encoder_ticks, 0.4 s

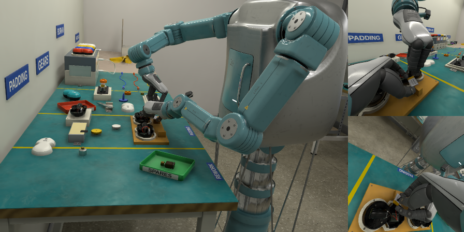R joints 78 53 -93 107 102 -79 -104, 363 -230 75, 17 -3 -98, -88 44 -17, 0, tips 16 40 124, 17 51 125, 7 45 63. L joints 32 3 -74 89 -5 -33 81, 367 -215 41, -5 -71 -71, -92 31 -24, 16, tips 16 -26 124, 15 -69 125, 7 -44 66. Torso joints 323. Base. Camera 528 940 431, -20 -93 -31, -98 18 9
2939,2651,993,3264,3209,1146,862,0,16,40,124,17,51,125,7,45,63,2410,2083,1209,3064,1985,1669,2973,16,16,-26,124,15,-69,125,7,-44,66,323,0,0,2048

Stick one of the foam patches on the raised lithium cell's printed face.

2939,2651,993,3264,3209,1146,862,0,18,49,121,18,43,122,7,45,63,2410,2082,1209,3063,1985,1669,2973,19,15,-22,124,15,-72,125,7,-43,73,323,0,0,2048
